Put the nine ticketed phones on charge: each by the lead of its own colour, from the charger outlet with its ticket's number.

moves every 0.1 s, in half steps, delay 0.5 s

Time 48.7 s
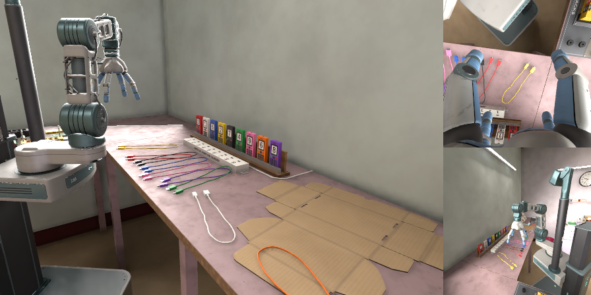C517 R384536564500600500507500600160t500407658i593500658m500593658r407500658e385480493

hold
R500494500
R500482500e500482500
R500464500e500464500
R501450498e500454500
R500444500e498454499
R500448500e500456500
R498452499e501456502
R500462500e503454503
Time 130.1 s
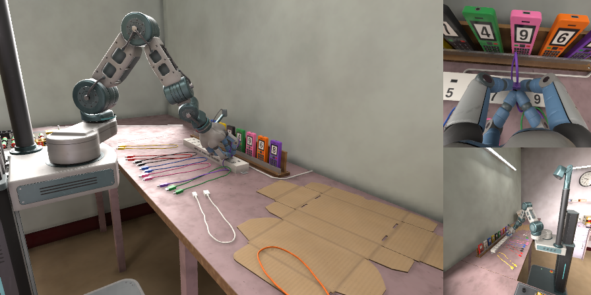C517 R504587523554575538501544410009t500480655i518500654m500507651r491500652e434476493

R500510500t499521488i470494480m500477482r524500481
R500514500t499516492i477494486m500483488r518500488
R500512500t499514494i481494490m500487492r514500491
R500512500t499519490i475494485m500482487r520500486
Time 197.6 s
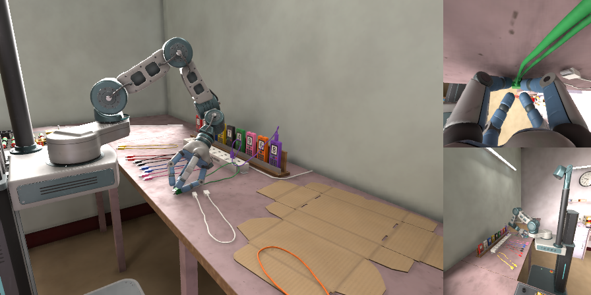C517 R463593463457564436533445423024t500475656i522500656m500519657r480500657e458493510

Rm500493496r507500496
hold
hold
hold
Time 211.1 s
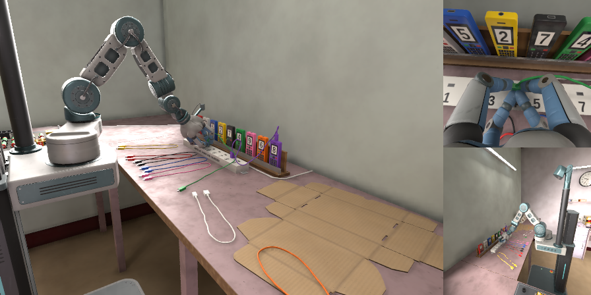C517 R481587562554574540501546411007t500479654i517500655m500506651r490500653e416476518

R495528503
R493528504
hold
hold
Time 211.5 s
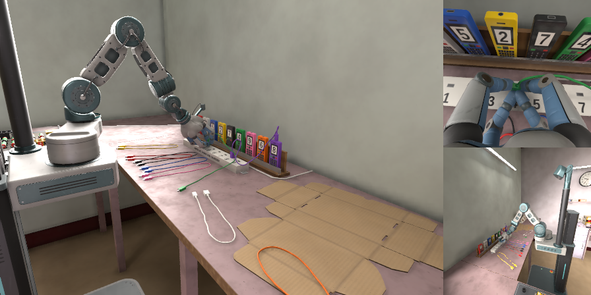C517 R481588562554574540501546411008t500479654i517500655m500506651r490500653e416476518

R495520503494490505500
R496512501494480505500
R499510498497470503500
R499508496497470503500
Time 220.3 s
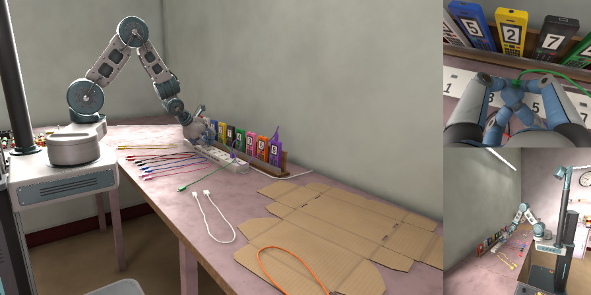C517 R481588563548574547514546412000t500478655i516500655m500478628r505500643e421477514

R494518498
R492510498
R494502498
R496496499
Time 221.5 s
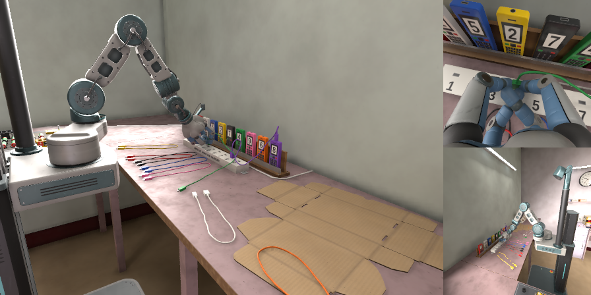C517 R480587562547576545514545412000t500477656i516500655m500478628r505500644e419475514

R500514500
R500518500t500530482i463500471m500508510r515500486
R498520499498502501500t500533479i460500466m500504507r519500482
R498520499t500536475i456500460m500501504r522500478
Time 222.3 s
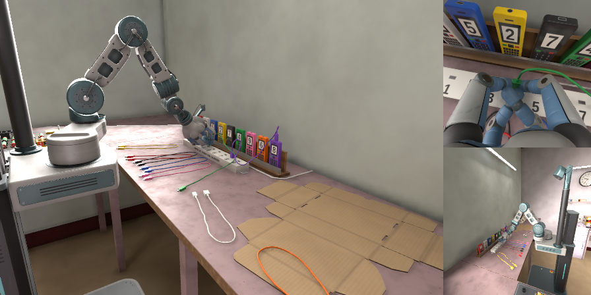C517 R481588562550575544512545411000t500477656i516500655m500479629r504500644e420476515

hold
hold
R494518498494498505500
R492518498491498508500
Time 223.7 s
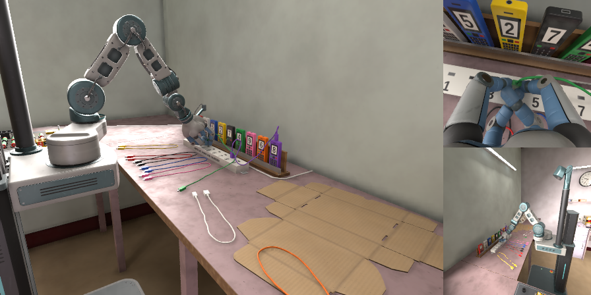C517 R479589561545580539508540409000t500477656i515500654m500478628r505500644e418475516

hold
hold
hold
hold
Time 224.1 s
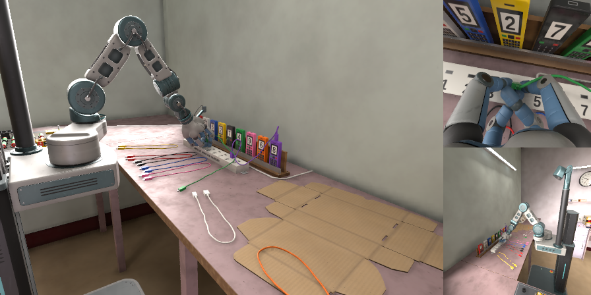C517 R479590561544581538508539408000t500477656i515500654m500478628r505500644e418476517

hold
hold
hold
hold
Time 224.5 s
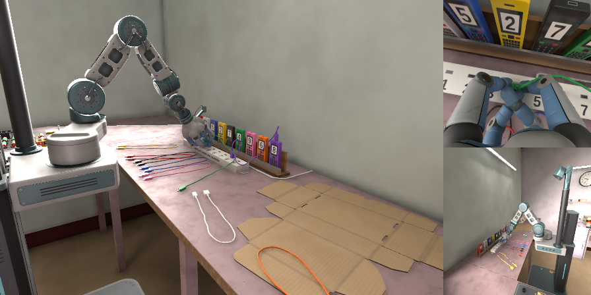C517 R479590561544581538508539408000t500477656i514500654m500478628r505500644e418476517

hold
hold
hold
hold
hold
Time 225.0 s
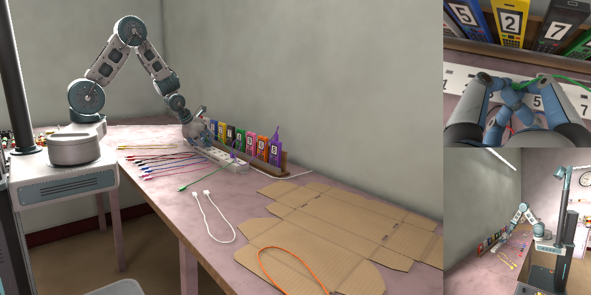C517 R479590561544581538508539408000t500477656i514500654m500478628r505500644e418476517

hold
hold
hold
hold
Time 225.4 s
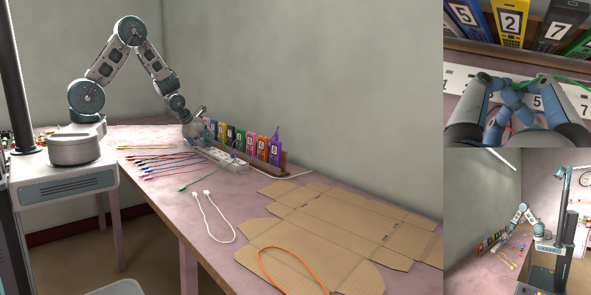C517 R479590561544581538508539408000t500477656i514500654m500478628r505500644e418476517

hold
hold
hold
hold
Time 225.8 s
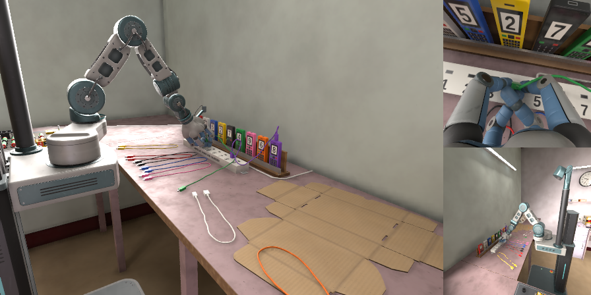C517 R479590561544581538508539408000t500477656i514500654m500478628r505500644e418476517

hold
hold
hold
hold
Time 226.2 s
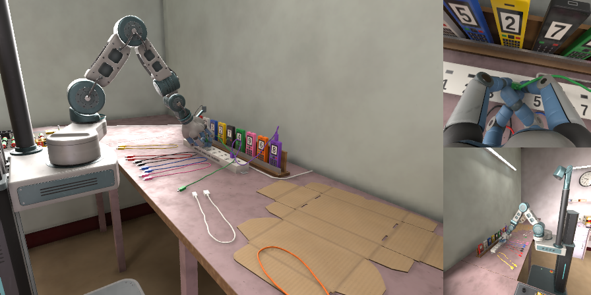C517 R479590561544581538508539408000t500477656i514500654m500478628r505500644e418476517

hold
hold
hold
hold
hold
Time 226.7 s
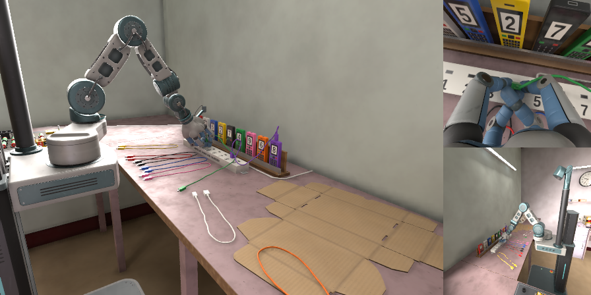C517 R479590561544581538508539408000t500477656i514500654m500478628r505500644e418476517

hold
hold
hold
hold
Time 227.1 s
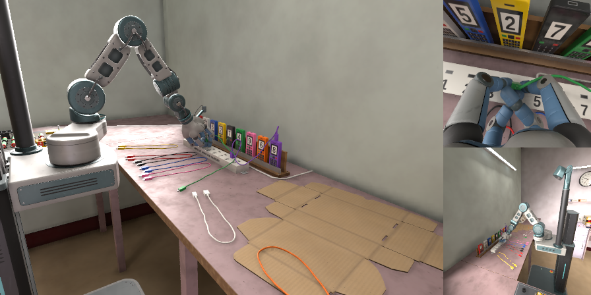C517 R479590561544581538508539408000t500477656i514500654m500478628r505500644e418476517

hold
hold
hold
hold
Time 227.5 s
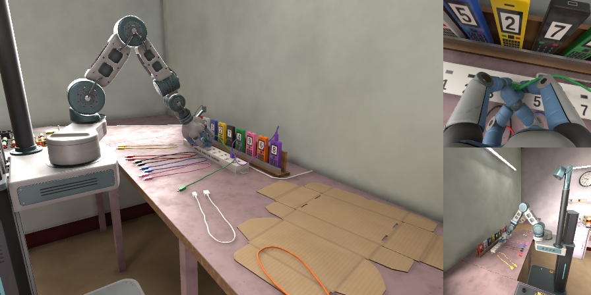C517 R479590561544581538508539408000t500477656i514500654m500478628r505500644e418476517

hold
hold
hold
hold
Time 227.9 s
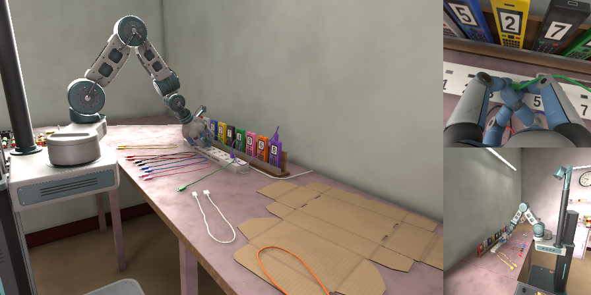C517 R479590561544581538508539408000t500477656i514500654m500478628r505500644e418476517

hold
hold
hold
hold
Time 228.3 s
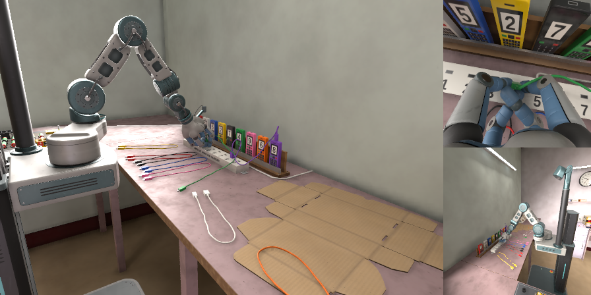C517 R479590561544581538508539408000t500477656i514500654m500478628r505500644e418476517

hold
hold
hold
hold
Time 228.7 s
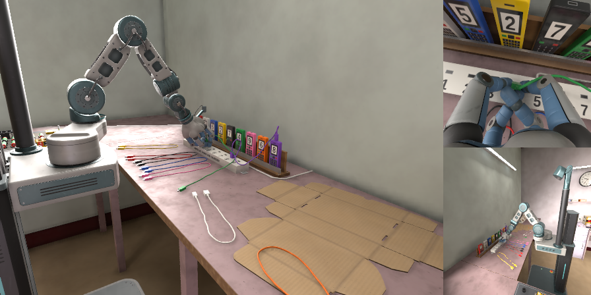C517 R479590561544581538508539408000t500477656i514500654m500477628r505500644e418476517

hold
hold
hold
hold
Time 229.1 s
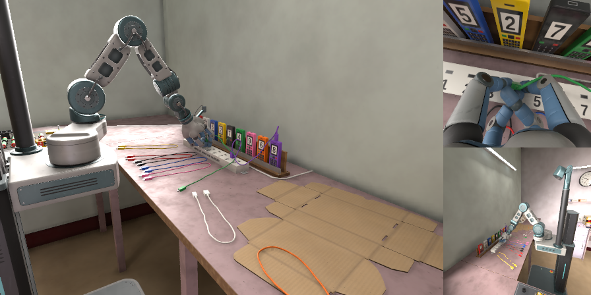C517 R479590561544581538508539408000t500477656i514500654m500477628r505500644e418476517

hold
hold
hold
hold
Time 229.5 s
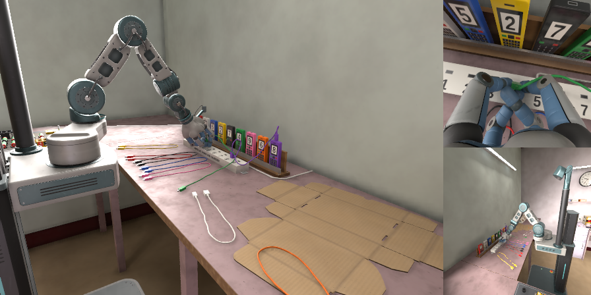C517 R479590561544581538508539408000t500477656i514500654m500477628r505500644e418476517

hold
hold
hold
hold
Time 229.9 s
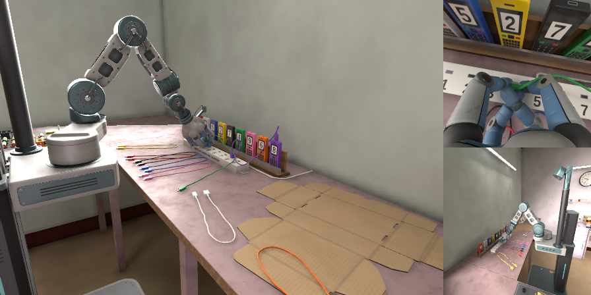C517 R479590561544581538508539408000t500477656i514500654m500477628r505500644e418476517

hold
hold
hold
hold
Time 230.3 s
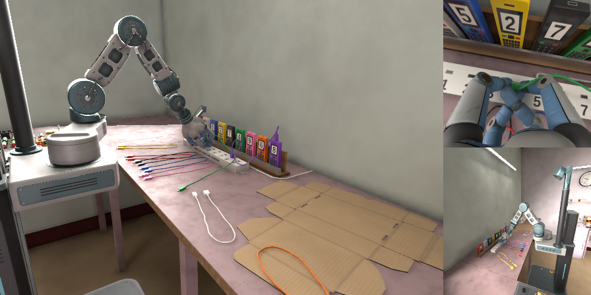C517 R479590561544581538508539408000t500477656i514500654m500477628r505500644e418476517

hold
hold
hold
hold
R498502499
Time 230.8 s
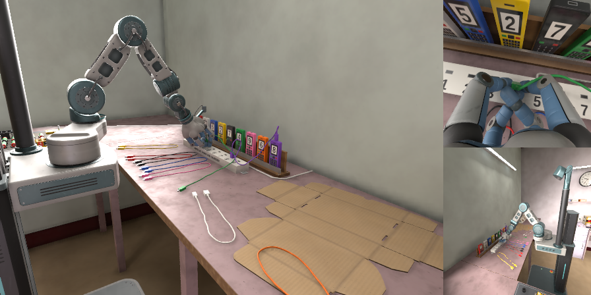C517 R479590561544581538508539408000t500477656i515500654m500477628r505500644e418476517

R498498499
R498488499
R498476499
R493466494499500502500t500532480i462500468m500507510r518500484
R488462486499500504500t500527485i468500475m500512514r512500490
R480466471493500508500i468500476m500513514r511500491
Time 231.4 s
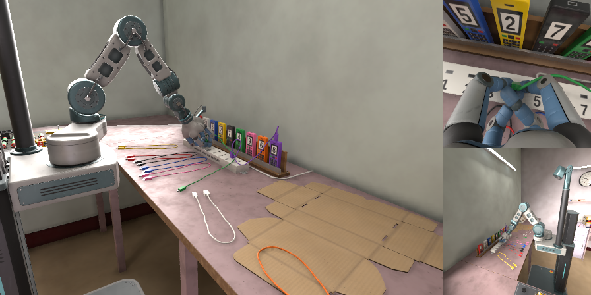C517 R479590561544581538508538408000t500477656i515500654m500477628r505500644e418476517

R476472455487500515500m500512514r512500490
R476480441481502521500t500531481i464500471m500508510r516500485
R478488433475502526500t500534479i460500466m500504507r520500481
R480494429472502529500t500537475i457500460m500501503r524500476
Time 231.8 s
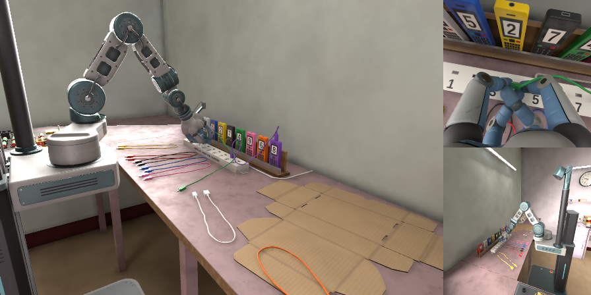C517 R478586561544582537508538408000t500477656i515500654m500477628r505500644e415473515

R480494429472502529500m500501504
R480494429472502529500
R482494430474502532500
R482496430474502532500
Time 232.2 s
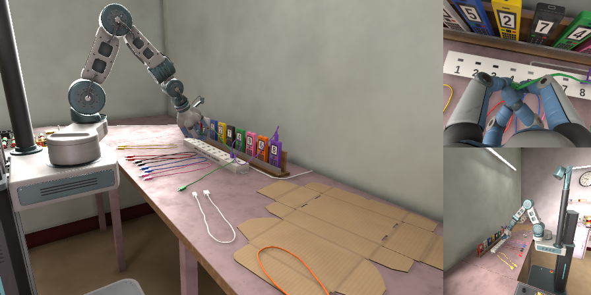C517 R473580552535589530504531405000t500477656i515500654m500478629r504500645e408468509

R482498428472502531500
R480502429472502529500
R482506430472502529500
R482512430472502531500
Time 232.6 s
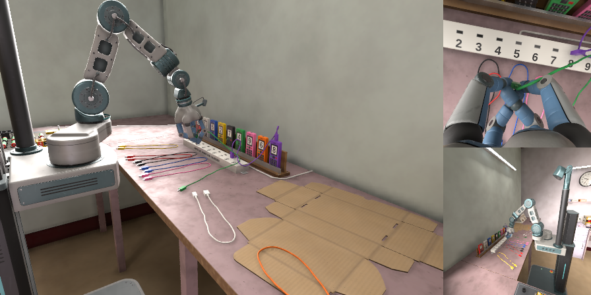C517 R468578536517598512498512401000t500477656i514500654m500478629r504500645e408466507

R483516430474502532500
R483520430474500530500
R482520430472500529500t500535477i459500463m500504506r521500479
R481520432472502529500e565536520
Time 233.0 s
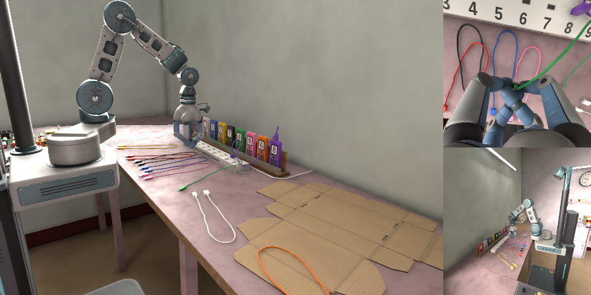C517 R463578521495600493496493400000t500477656i514500654m500478629r504500645e414467506

R483520432474502530500t500537475i457500460m500502504r523500476
R481522432474500530500
R483522432474500530500
R486522443478500525500
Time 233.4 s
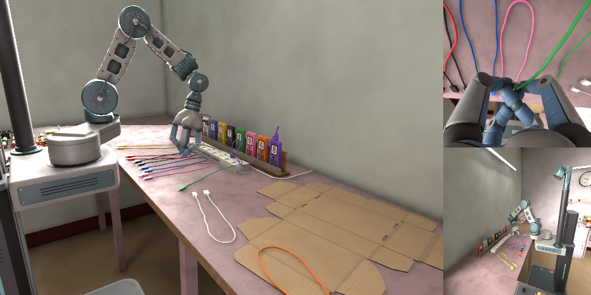C517 R459581505473593475499474404000t500477656i514500654m500478629r504500645e426470508

R489522455482500520500t500535477i459500463m500504506r521500479
R492522472488500511500t500532480i462500469m500507509r518500484
R495524488494500505500t500527485i468500476m500512513r512500490
R499522498
